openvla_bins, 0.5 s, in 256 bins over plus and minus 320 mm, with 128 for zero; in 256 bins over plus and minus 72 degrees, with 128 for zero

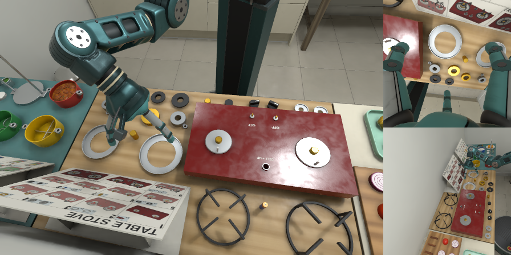R -131 -6 542, 8 49 87, -87 -38 30, 148, tips 0 -88 151, 76 44 151, -76 44 151. Base. Camera 654, -8 -49 -87

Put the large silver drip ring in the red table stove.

128 130 132 128 128 128 255 128 128 128 128 128 128 128 128 128 128 128 128
